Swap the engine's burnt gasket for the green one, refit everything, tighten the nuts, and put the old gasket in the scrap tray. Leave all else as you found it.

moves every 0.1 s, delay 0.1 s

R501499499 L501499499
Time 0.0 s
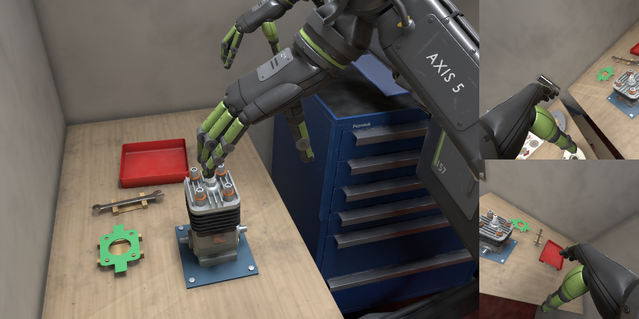C535 R507592476501600500400501493096t515488623i521606624m504606625r487607622l472604602e569585530 L506573357500600500600500507096t515512623i521394624m504394625r487393622l472396602e571564306

R501496499 L501497499
R501491499e500492500 L501491499e500492500
R501483500e501484501 L502483500e500484499
R501476500e500478500 L502477500e500478500
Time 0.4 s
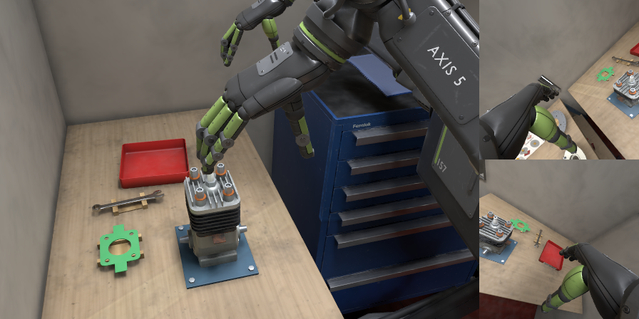C535 R507589476501600500400501493096t515488623i521606624m504606625r487607622l472604602e569584530 L506570356501600500600499507096t515512623i521394624m504394625r487393622l472396602e571562306

R502473499e499477499 L501473499e500477502
R502475499e499478499 L501475499e500478502
R501477500e499480499 L501478499e500480501
R501480500e499481500 L502480500e499481500
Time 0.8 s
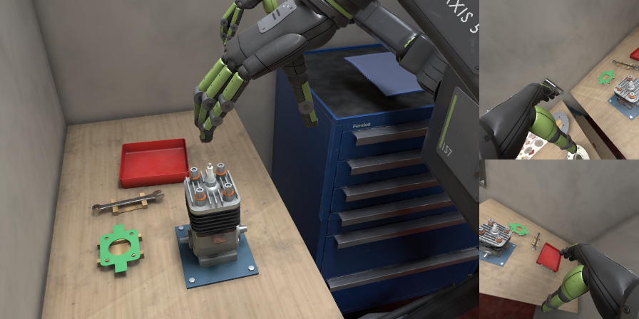C535 R507580476501600499400501493096t515488623i521606624m504606625r487607622l472604602e569574529 L506561356501600500600499507096t515512623i521394624m504394625r487393622l472396602e571552307

R501480499e500480500 L502480500e499480499
R501478499e500479500 L501478499e500479500
R502479499e500480500 L501479499e500480500
R502483499e501482501 L502483500e500482499
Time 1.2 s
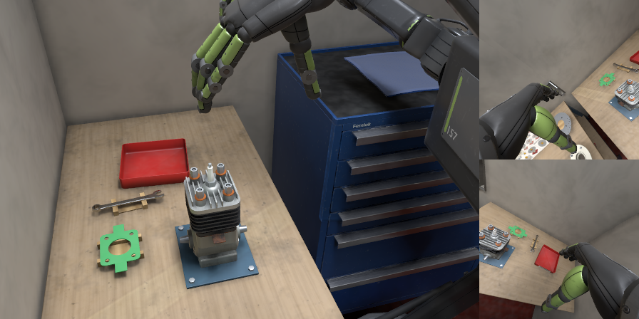C535 R507569476501600499400501493096t515488623i521606624m504606625r487607622l472604602e569565529 L506550356501600500600499507096t515512623i521394624m504394625r487393622l472396602e571543307

R501489500e502487502 L502490500e500487497
L501496499
hold
R502499499
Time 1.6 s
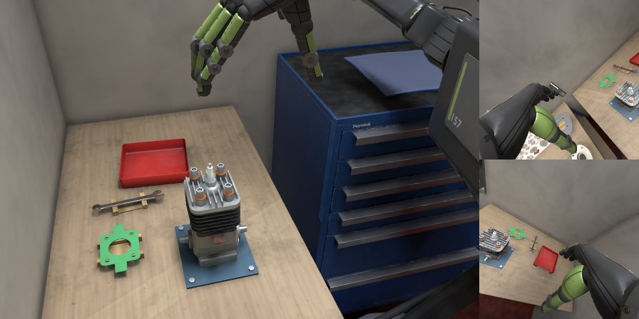C535 R507566476501600500400501493096t515488623i521606624m504606625r487607622l472604602e570559530 L506547357500600500600500507096t515512623i521394624m504394625r487393622l472396602e571537306

hold
hold
B501500504
B503498515
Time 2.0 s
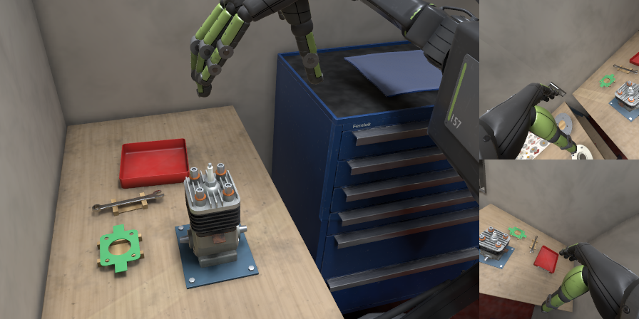C535 R507566476501600500400501493096t515488623i521606624m504606625r487607622l472604602e570559530 L506547356501600500600499507096t515512623i521394624m504394625r487393622l472396602e571538306

B507495532
B511493548
L499500500 B514492559
B515492563
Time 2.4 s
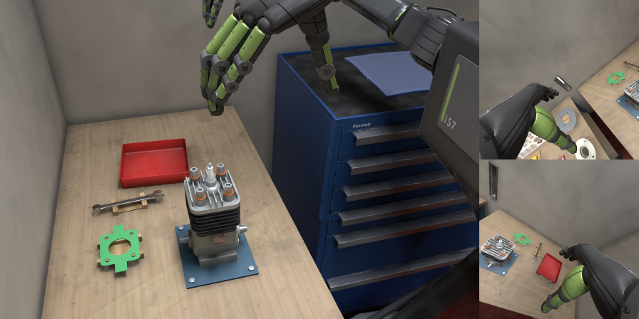C535 R497566464501600500402501482096t515488623i521606624m504606625r487607622l472604602e556559526 L509547346500600500598500518096t515512623i521394624m504394625r487393622l472396602e577538303

B514492562
B512493555
B510495542
B506497526
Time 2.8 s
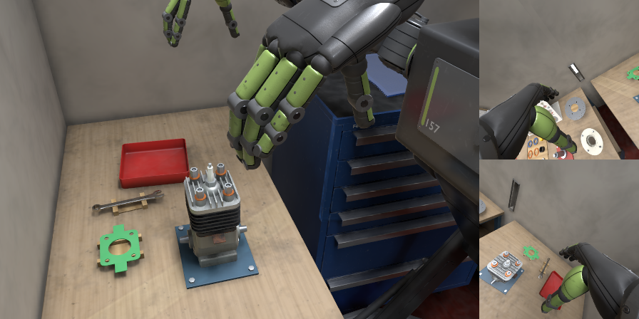C535 R483566443501600500406501465096t515488623i521606624m504606625r487607622l472604602e529559514 L516547329501600500594499535096t515512623i521394624m504394625r487393622l472396602e592538299

hold
hold
hold
hold
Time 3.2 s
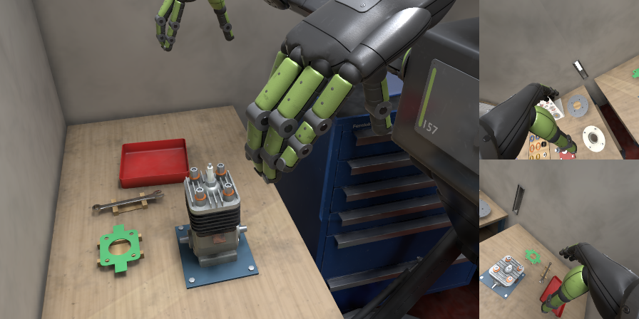C535 R481566440501600500408501462096t515488623i521606624m504606625r487607622l472604602e523559511 L518547326500600500593499538096t515512623i521394624m504394625r487393622l472396602e596538298

hold
L500500499
hold
R504500498498500499500
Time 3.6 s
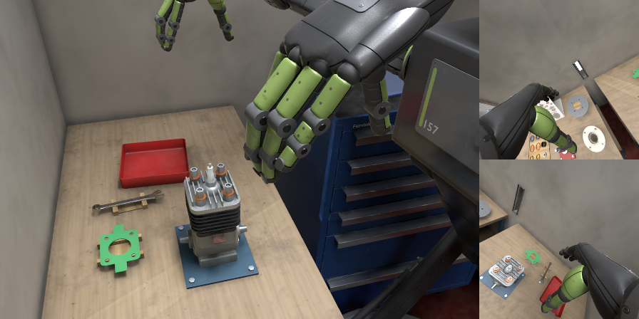C535 R481566440501600500408501462096t515488623i521606624m504606625r487607622l472604602e523559511 L518547326501600500593499538096t515512623i521394624m504394625r487393622l472396602e595538299

R506502495496501497500
R507505492494502495500
R508508488492502493500
R510510485489503491500e503502504
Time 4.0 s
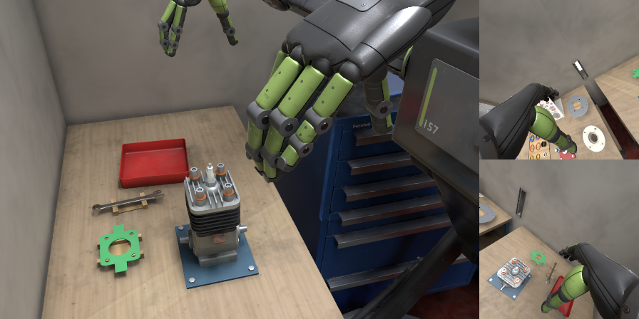C535 R483568437507600493407504464096t515488623i521606624m504606625r487607622l472604602e523560511 L518547326500600500593499538096t515512623i521394624m504394625r487393622l472396602e595538299

R514511482486504488500e504503506
R517511481485506486500e503505505
R519512479483507482500e503506505
R522511477481508479500e503508505
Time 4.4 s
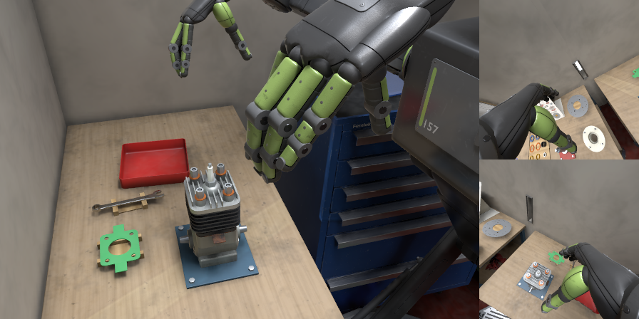C535 R490573428524593472406515469096t515488623i521606624m504606625r487607622l472604602e524562513 L518547326501600500593499538096t515512623i521394624m504394625r487393622l472396602e595538299

R524509476481510475500e503509506
R525506476480512471500e504508506
R525502476479515467500e505509507
R524497476479517463500e505509507
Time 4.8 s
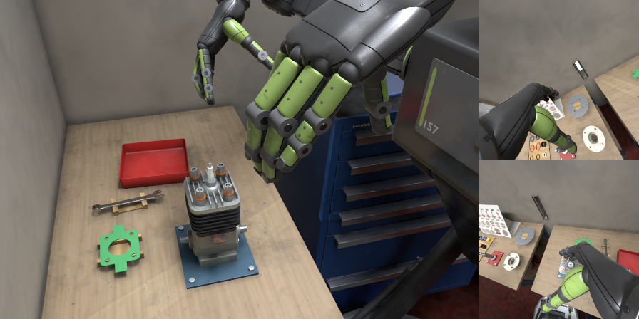C535 R501576416550564441414544475096t515488623i521606624m504606625r487607622l472604602e526565516 L518547326501600500593499538096t515512623i521394624m504394625r487393622l472396602e595538299

R522491477479518459500e505508506
R517486479479519455500e506508507
R511481481480520450500e505508506
R503475483480521447500e505506506
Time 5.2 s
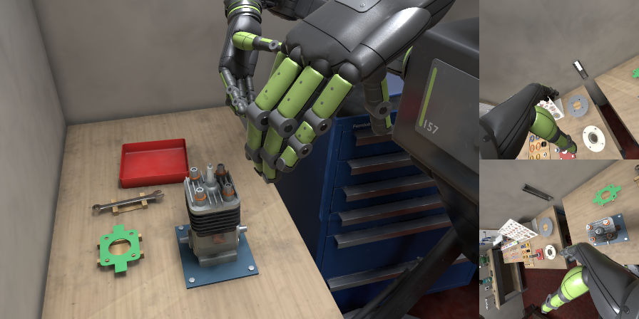C535 R509569405552505415451583475096t515488623i521606624m504606625r487607622l472604602e529569519 L518547326501600500593499538096t515512623i521394624m504394625r487393622l472396602e595538299

R493471486479521444500e504506505
R484468490479521441500e502504502
R475468493478520438500
R467470497478519438500
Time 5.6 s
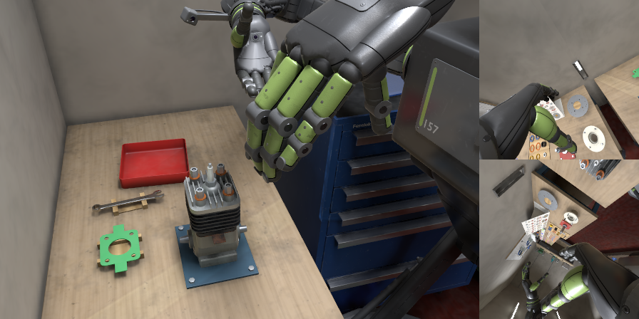C535 R503555399500452412520586453096t515488623i521606624m504606625r487607622l472604602e530571521 L518547326501600500593499538096t515512623i521394624m504394625r487393622l472396602e595537299

R462475501478518439500
R460482504477517440500
R461490507477516442500
R464499509478515443500
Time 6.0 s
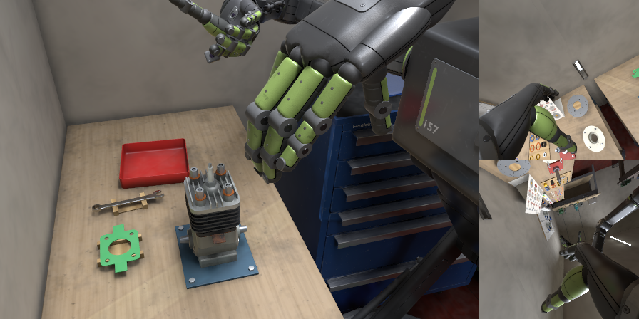C535 R482546401433460438558523422096t515488623i521606624m504606625r487607622l472604602e529572519 L518547326501600500593499538096t515512623i521394624m504394625r487393622l472396602e595538299

R468507509479515445500
R474516509480515447500
R480524510481515448500
R486530510482516450500
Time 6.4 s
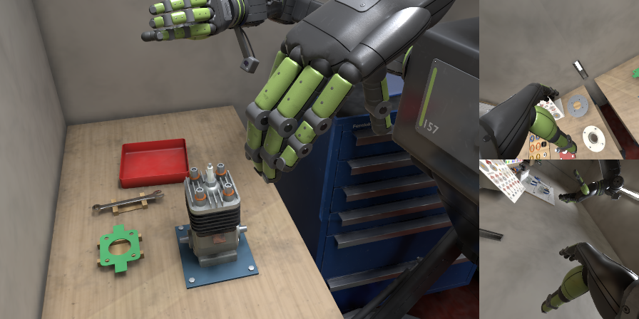C535 R468553406409516461529457415096t515488623i521606624m504606625r487607622l472604602e526571517 L518547326501600500593499538096t515512623i521394624m504394625r487393622l472396602e595538299

R493533510485517453500
R499537511489517456500e496495495
R505539512492517459500e497495496
R510539514496517463500e498496498
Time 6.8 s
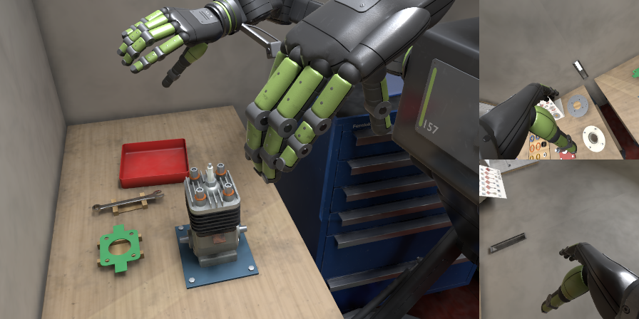C535 R465572411432569473469440426096t515488623i521606624m504606625r487607622l472604602e524571514 L518547326501600500593499538096t515512623i521394624m504394625r487393622l472396602e595538299

R514539516500515467500e499496498
R516535517503513472500e500497500
R517531518505511476500e501495500
R517526518506509479500e502495502
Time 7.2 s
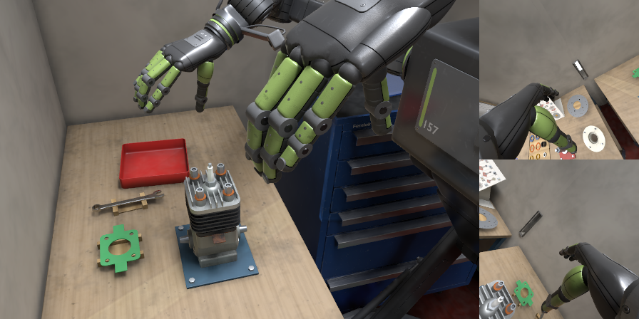C535 R472590418468593485430466437096t515488623i521606624m504606625r487607622l472604602e524569514 L518547326501600500593499538096t515512623i521394624m504394625r487393622l472396602e595538299

R516522517506507482500e501497500
R515518515506505485500e501499501
R514514512505503488500e502497502
R512510509504502491500
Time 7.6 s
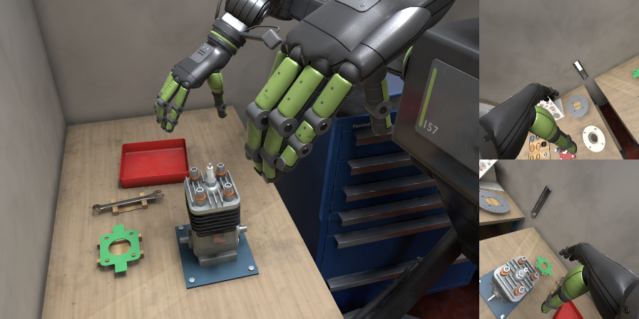C535 R480600426492600496419491442096t515488623i521606624m504606625r487607622l472604602e525568515 L518547326501600500593499538096t515512623i521394624m504394625r487393622l472396602e595538299

R509506507503502494500
R506503504502501496500
hold
hold
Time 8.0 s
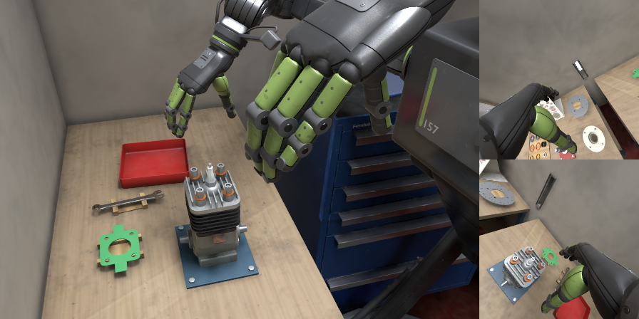C535 R483603429501600500417500444096t515488623i521606624m504606625r487607622l472604602e525567515 L518547326501600500593499538096t515512623i521394624m504394625r487393622l472396602e595538299

hold
R501499500
R502499500
R502498500
R502498500
hold
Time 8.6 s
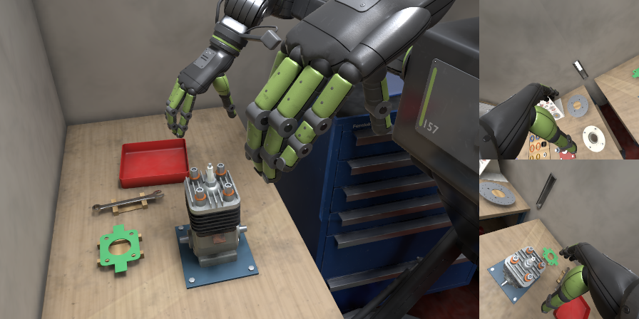C535 R483602429501600500417500444096t515488623i521606624m504606625r487607622l472604602e525567515 L518547326501600500593499538096t515512623i521394624m504394625r487393622l472396602e595538298

hold
L502510504500504500500
L502523508500508500500
L502538512500512500500
L502548516500516500500
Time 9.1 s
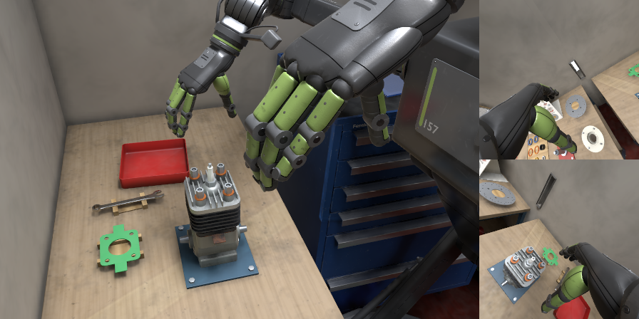C535 R483602429501600500417500444096t515488623i521606624m504606625r487607622l472604602e525567515 L518552328501600500595499532096t515512623i521394624m504394625r487393622l472396602e596540296

L503553518500518500500e505528485
L503554518501518500500e505527487
L503554518501517500500e504527488
L502554518500517500500
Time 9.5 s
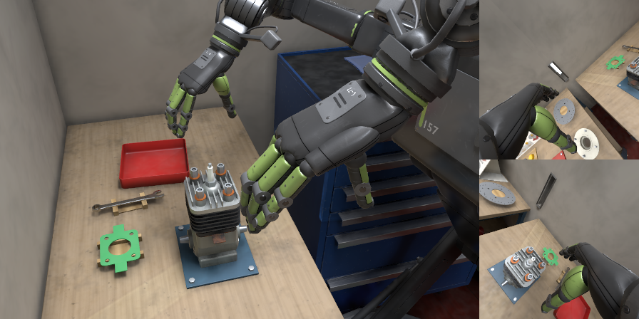C535 R483603429501600500417500444096t515488623i521606624m504606625r487607622l472604602e525568515 L518575335501600500600499507096t515512623i521394624m504394625r487393622l472396602e598552290

L502554518500518500500
L502552517501517500500
L503541514501513501500
L503528509500509501500
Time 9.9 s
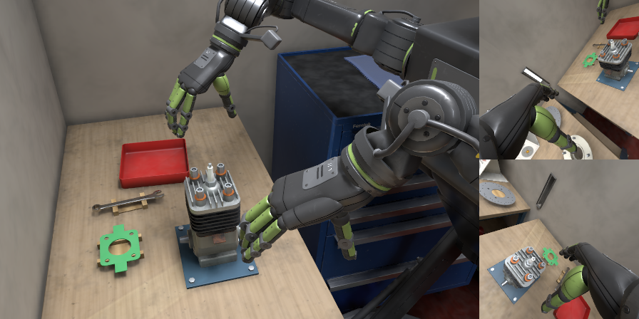C535 R483603429501600500417500444096t515488623i521606624m504606625r487607622l472604602e525567515 L519599343501600500598499481096t515512623i521394624m504394625r487393622l472396602e597565287

L502514505500505500500
hold
L501499500
hold
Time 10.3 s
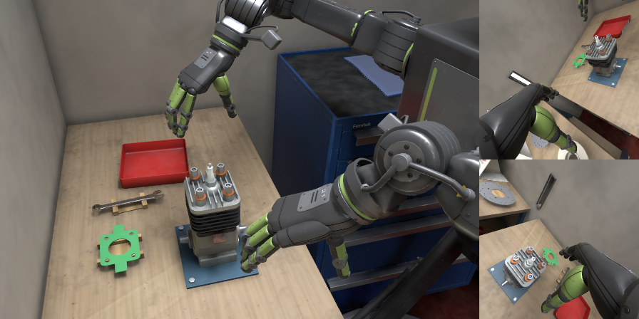C535 R483602429501600500417500444096t515488623i521606624m504606625r487607622l472604602e525567515 L519607346500600500596500472096t515512623i521394624m504394625r487393622l472396602e597569286

hold
hold
hold
L502498499
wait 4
Ri501500500r500492501l500499501
Ri502500500m501500500r500462496l502480507
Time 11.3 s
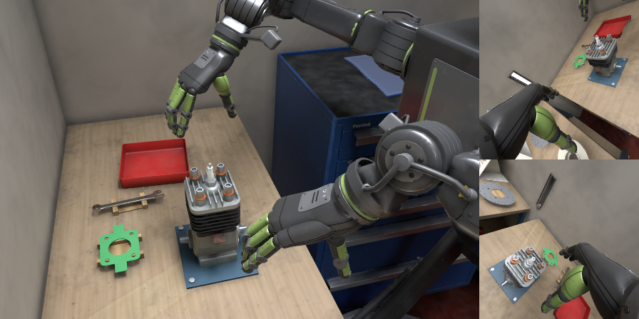C535 R483602429501600500417500444096t515488623i521606624m504606625r487607622l472604602e525567515 L519607346500600500596500472096t515512623i521394624m504394625r487393622l472396602e597569286

Rm502500500r502437471l505448499
Ri502500500m502500500r502445450l507437472
Rr502472451l505457452
Rr501495472
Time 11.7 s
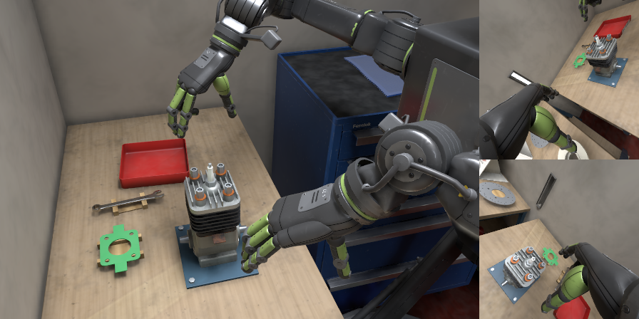C535 R483602429501600500417500444096t515488623i523606624m506606625r489545596l476554602e525567515 L519607346500600500596500472096t515512623i521394624m504394625r487393622l472396602e597569286

Rl500500481
Rr500501497
R502499499500505500500t500511501i500485501m500488500r500500498l501500498
R503500498500513500500t500512501
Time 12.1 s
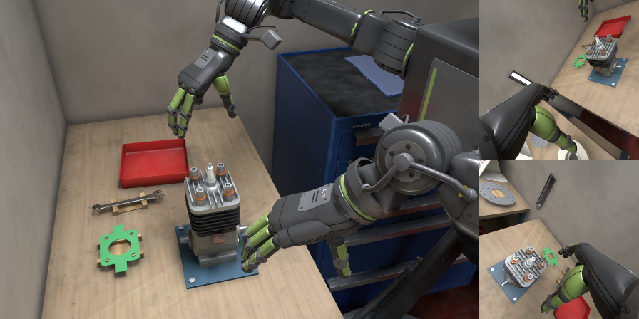C535 R483602429501600500417500444096t515488623i524605624m506606625r490540568l478539561e525567515 L519607346500600500596500472096t515512623i521394624m504394625r487393622l472396602e597569286

R504501497500523500500t500513501i500487500m500488500
R506502497500534500500t500512500i500490500m500488500e485488479
R507503496500541500500t500513500i500488500m500488500e481483470
R506503495500543500500t500512500i500488500m500488500 Le501497500
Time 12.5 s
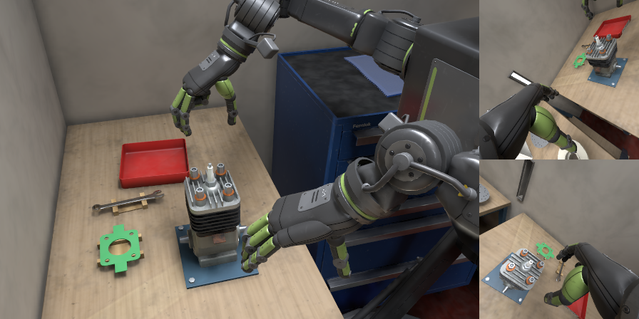C535 R485604428502600499403501475073t515502624i524588625m506592625r490540566l479539560e521565510 L519607346501600500596500472096t515512623i521394624m504394625r487393622l472396602e597569286

R506503495500543499500t500511500i500489500m500488500
R507503496500543499500t500511500i500488500m500488500e483481459
R507504496500543499500t500510500i500489500m500488500e491468459
R507503496500543500500t500509500i500494500m500493500e497463459
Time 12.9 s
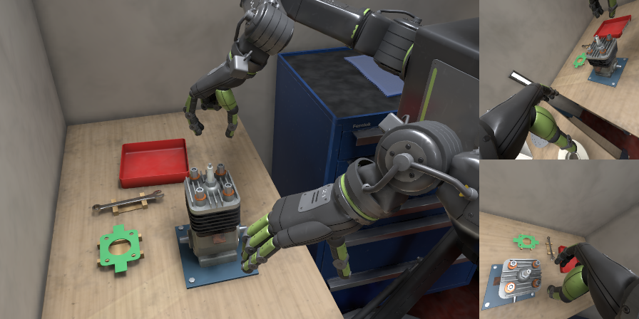C535 R487606426503600498408503539043t515517624i524573626m506576625r490540566l479539560e513557494 L519607346500600500596500472096t515512623i521394624m504394625r487393622l472396602e598568286

R507502496500543500500t500505500i500496500m500495500e502463460
R507502496499543500500t500503500m500496500e505467461
R506504497499541500500t500500499m500499500e503480467
R506508498499536500500t500507499i499496499m500496499r500500499l500500499e501490473
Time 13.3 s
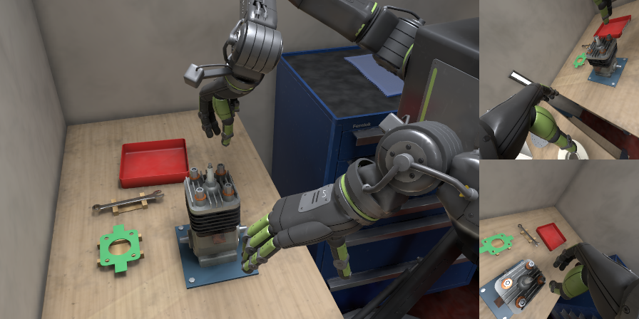C535 R490608423501600496451505587027t515525625i524566626m506568626r490540566l479539560e514541477 L520607345501600500596500472096t515512623i521394624m504394625r487393622l472396602e598568286

R504511499499525500500t500503500i500500499m500499500e499497482
R502512500500512500500t500506499i500497499m500496499
R502510501500504499500t500499500i500502500m500501500
Rr500500501
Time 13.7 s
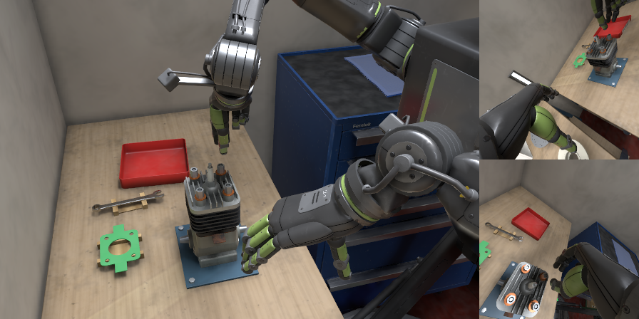C535 R491612422500600495488505599020t515529624i524564625m506565625r490540566l479539559e514539468 L519607345500600500596500472096t515512623i521394624m504394625r487393622l472396602e598568286

R501500501t500498501
Ri500501501
hold
R500502501
R499507501
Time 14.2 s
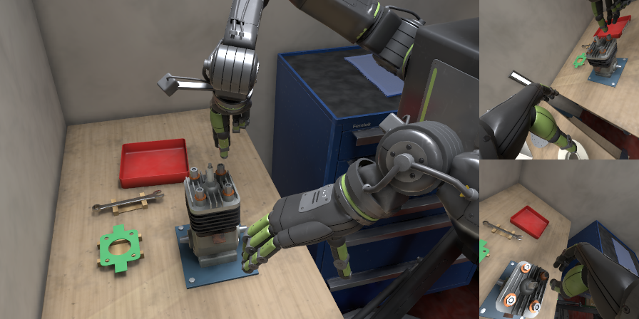C535 R491614422500600495489505599023t515528624i523566626m506566625r490540566l479539559e513540468 L520607345500600500596500472096t515512623i521394624m504394625r487393622l472396602e598568286

R498513501
R497517501500500501500
R498517501
R499513501
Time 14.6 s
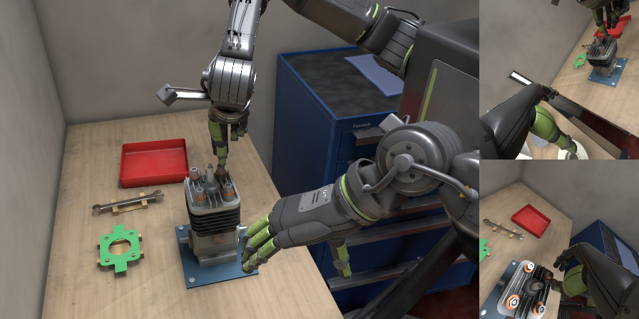C535 R490619423500600495489505599023t515528624i523566626m506566625r490540566l479539559e512543468 L519607345500600500596500472096t515512623i521394624m504394625r487393622l472396602e598568286

R500509501
R501507501
hold
R501500500
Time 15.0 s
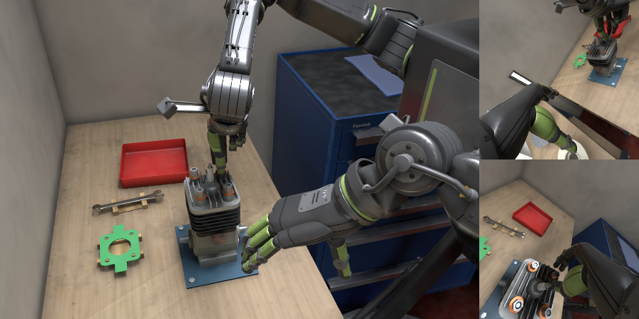C535 R489624423500600495489505599023t515528624i523566626m506566625r490540566l479539559e510546467 L519607345500600500596500472096t515512623i521394624m504394625r487393622l472396602e598568286

hold
hold
R501499501
hold
hold
R501499502
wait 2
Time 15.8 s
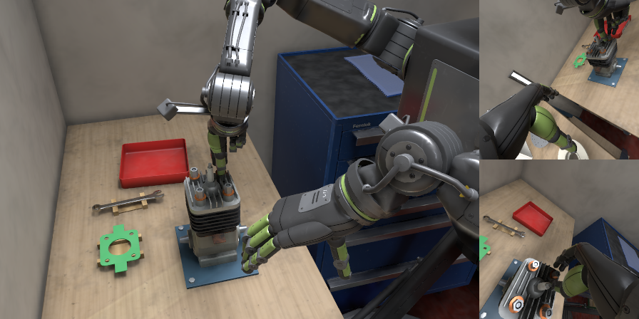C535 R490625423500600495489505599023t515528624i523566626m506566625r490540566l479539559e510546467 L519607345500600500596500472096t515512623i521394624m504394625r487393622l472396602e598568286

hold
Rt500505500i500494500m500496500
R501499500499499500500
Rt500505500i500493499m500496500
R501499501500497500500t500505500i500493499m500496500
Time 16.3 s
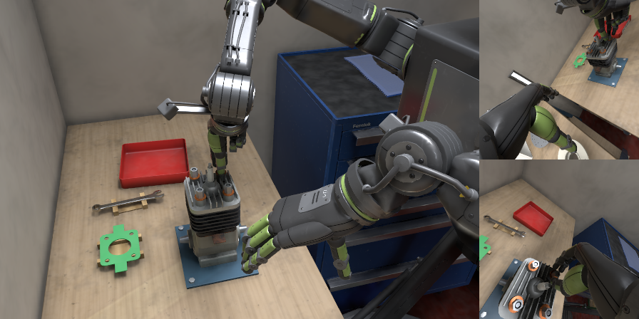C535 R490625423500600494488506599016t515531625i523562626m506563625r490540566l479539559e510546467 L519607345500600500596500472096t515512623i521394624m504394625r487393622l472396602e598568286

R501499501501487500500t500504500i500494500m500496500
R501499500502476500500t499500500m500496500e503494503
R501499500503463501500t500499500i500501500m500495500
R501499500504452503500m500495500
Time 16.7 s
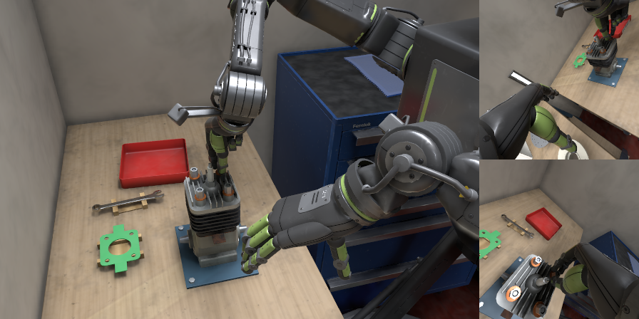C535 R489625423501600496462504592008t515534625i524556626m506559625r490540566l479539559e511545468 L519607345501600500596500472096t515512623i521394624m504394625r487393622l472396602e598568286

R502499500504447504500t501509498i499495499m500498499r500500499e503504530
R503500501503446505500t501518494i498490497m500497497r500500497l500501498e503515542
R502500501502446507500t502524491i498487496m500494496l501500497e506524552
R502500501501447508500t501521492r500500497l501501497e511535562
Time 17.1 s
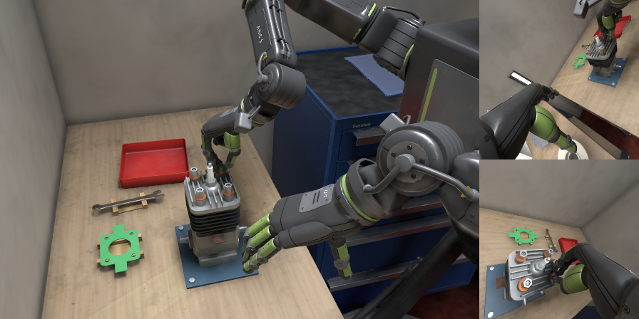C535 R490625423496600501411496546006t516535625i524556626m506556625r490540565l479539559e513546481 L520607345500600500596500472096t515512623i521394624m504394625r487393622l472396602e598568286

R501499502500448508500r500500497l501501498e521540568
R501499502499449507500t499518493m500493497r500500497l501501498e532541568
R500499501498454506500r500500497l500500498
R500500501498459504500
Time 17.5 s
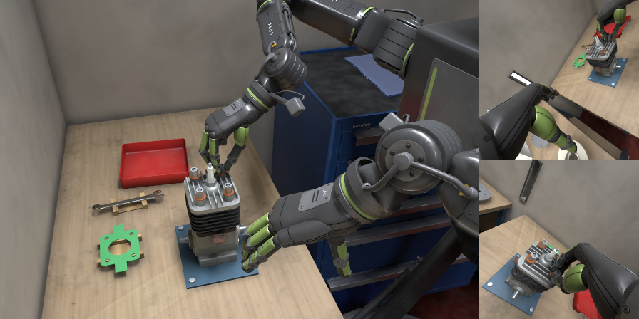C535 R490625423486599492410484461002t517538624i525554626m506556625r490540561l479540555e521562509 L519607346500600500596500472096t515512623i521394624m504394625r487393622l472396602e598568286

R500500501498463503500r500501497l500500498
R499499500498469502500 L501499499
R499499499498475501500
R499500499498477501500i497489495r500501498l500501498
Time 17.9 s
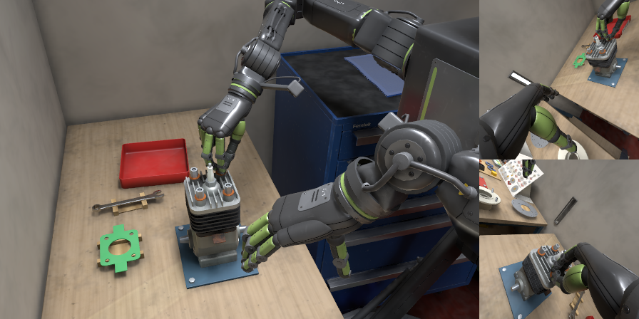C535 R490624424488598482441479422002t516538624i525554626m506557625r490541558l479540553e533569523 L519607346501600500596500472096t515512623i521394624m504394625r487393622l472396602e597568286

R499500499499478501500
R499499499500478501500e497506499
R499499499500476501500i496490496r499501499l500501499
R499499499500474500500e488510491
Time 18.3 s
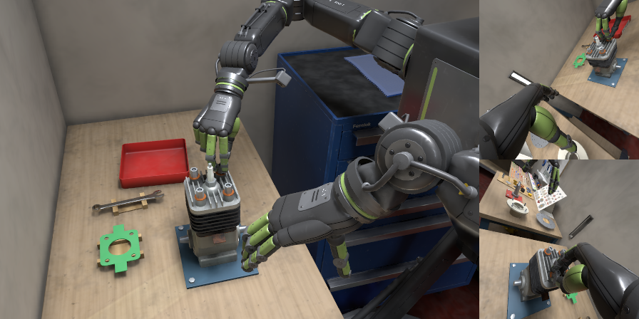C535 R489624424493597478471477407002t516538624i525553625m506556625r490542557l478541551e534570523 L519607346500600500596500472096t515512623i521394624m504394625r487393622l472396602e597568286

R499499499500473500500
R498499499501470500500e481512485
R498499498502460500500
R498499497503450501500
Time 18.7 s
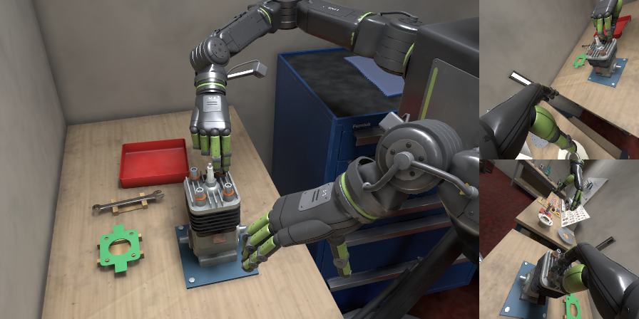C535 R489624424502598478513478403002t517539623i524555626m506557625r489542556l478542551e528575519 L520607346500600500596500472096t515512623i521394624m504394625r487393622l472396602e597568286

R499499496504446502500
R500498496505445503500t499516494i497487495m500492496r500501500e463495441
R501498496505445505500e470494442
R502498497505445506500e478490445
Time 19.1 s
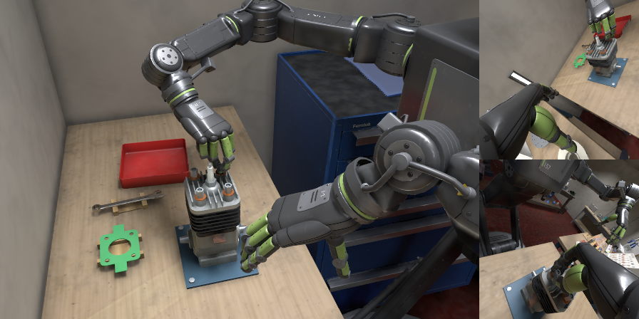C535 R488624423510599490580486442002t516539623i525554626m506557625r490543556l478542551e512575498 L519607346501600500596499472096t515512623i521394624m504394625r487393622l472396602e597568286

R503498498503445507500
R504498499502445508500e489490458
R504498499501445507500e495479465
R503498500500448506500e499473473
